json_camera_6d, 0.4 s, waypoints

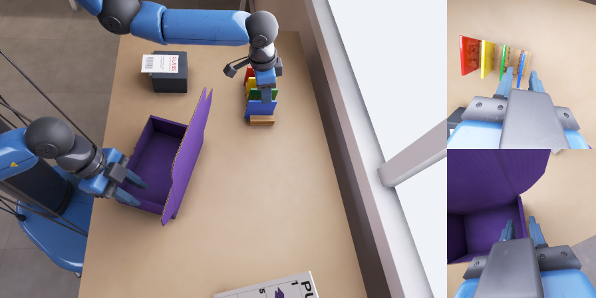R -200 102 658, 48 55 68, -27 83 -48, 32. L 121 -161 822, 17 45 87, 7 88 -47, 36. Base. Camera 769, 8 -47 -88
{"right": {"position": [-0.200, 0.102, 0.658], "rotation": [0.834, -0.042, -0.550, -0.274, 0.834, -0.478], "gripper": 0.032}, "left": {"position": [0.121, -0.161, 0.822], "rotation": [0.982, -0.142, -0.121, 0.069, 0.879, -0.471], "gripper": 0.036}, "base": [0.000, 0.000, 0.000]}

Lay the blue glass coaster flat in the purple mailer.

{"right": {"position": [-0.200, 0.102, 0.658], "rotation": [0.834, -0.042, -0.550, -0.274, 0.834, -0.479], "gripper": 0.032}, "left": {"position": [0.122, -0.137, 0.870], "rotation": [0.981, -0.152, -0.119, 0.081, 0.883, -0.463], "gripper": 0.036}, "base": [0.000, 0.000, 0.000]}
